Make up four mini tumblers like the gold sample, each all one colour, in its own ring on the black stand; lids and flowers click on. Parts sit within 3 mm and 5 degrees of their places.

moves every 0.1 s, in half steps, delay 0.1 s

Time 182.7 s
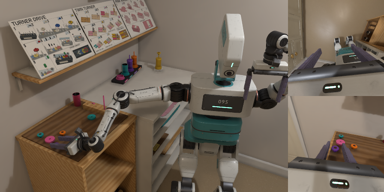C529 R382710503411526539540500592050e468668543 L629636488500600500401500514128e694597512

R497514501
R497506501
hold
hold
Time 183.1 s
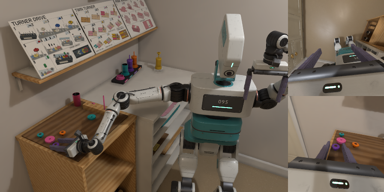C529 R382713503411526538540500592050e468668542 L629636488500600500401500514128e694597512

R502502501502500501472
hold
R500500500
hold
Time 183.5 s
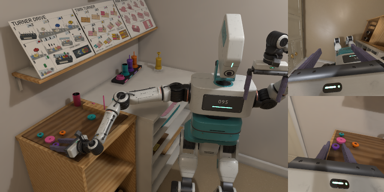C529 R382713503411526539540499592049e468668542 L629636488500600500401500514128e694597512

hold
hold
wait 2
R500482500
R500462500498500499500
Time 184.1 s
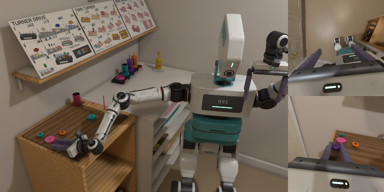C529 R382713503411526539540499592033e468668543 L629636488500600500401500514128e694597512

R497444501
R492430499497502497500
R483418500495504490500
R477414505495504485500
